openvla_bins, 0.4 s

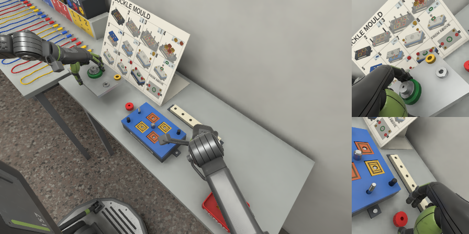R 66 101 662, -5 57 82, 21 -79 57, 48, tips 15 15 124, 24 78 125, 6 78 125, -10 40 66, -22 39 59. L -326 -163 755, 4 49 87, -69 65 -33, 81, tips 16 1 125, 24 -95 126, 6 -96 126, -10 -43 56, -22 -42 51. Base. Camera 649, 4 -57 -82

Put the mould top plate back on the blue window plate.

128 128 128 128 128 128 127 128 128 128 128 128 128 128 128 128 128 128 128 128 128 128 128 128 127 128 128 128 177 128 128 128 128 128 128 128 128 128 128 128 128 128 128 128 128 128 128
